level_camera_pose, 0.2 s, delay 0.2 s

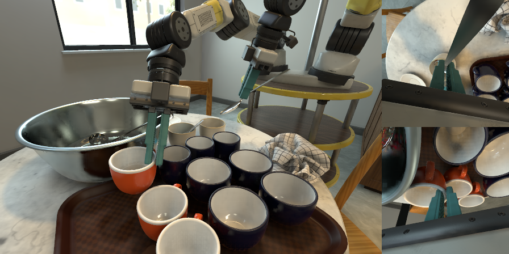R -68 202 309, -8 82 -56, 99 12 4, 8. L 168 149 599, -22 96 18, 0 19 -98, 7. Camera 324, 0 40 91, 100 -1 0
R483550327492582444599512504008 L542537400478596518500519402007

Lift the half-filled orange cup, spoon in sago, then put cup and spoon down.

R488540327495582443599512510000 L542537400478596518500519402000
